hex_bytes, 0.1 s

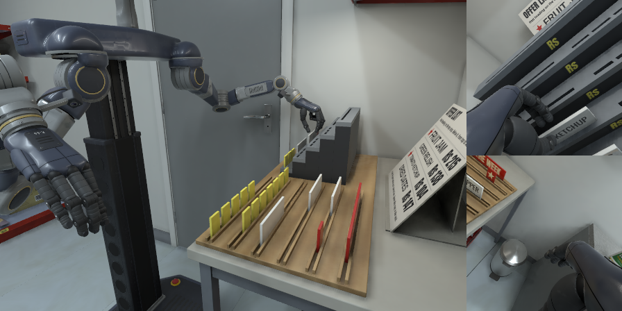R -258 202 384, 0 100 0, 88 0 -47, 96, tips 15 -12 123, 21 106 124, 4 106 125, -13 107 122, -28 104 102. L 328 237 1125, 14 99 -7, -88 15 46, 19, tips 15 -30 125, 24 -64 126, 7 -64 125, -10 -41 59, -22 -41 54. Base. Camera 378, -1 29 96, 100 3 0

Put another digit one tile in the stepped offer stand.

8008008008008008000008008008008008008008008008008008008008008008008DE7F67B7800800800C9280080080080080080080080080080180581E802803816800800800
